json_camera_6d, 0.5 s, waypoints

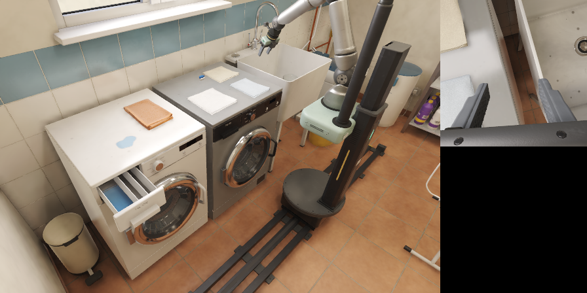R 277 -593 1702, -24 46 85, 84 -35 42, 58. Base. Camera 1652, 1 -77 -64
{"arm": {"position": [0.277, -0.593, 1.702], "rotation": [-0.493, -0.815, 0.305, 0.837, -0.348, 0.422], "gripper": 0.058}, "base": [0.000, 0.000, 0.000]}

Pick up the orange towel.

{"arm": {"position": [0.218, -0.567, 1.660], "rotation": [-0.609, -0.756, 0.241, 0.739, -0.430, 0.519], "gripper": 0.061}, "base": [0.000, 0.000, 0.000]}
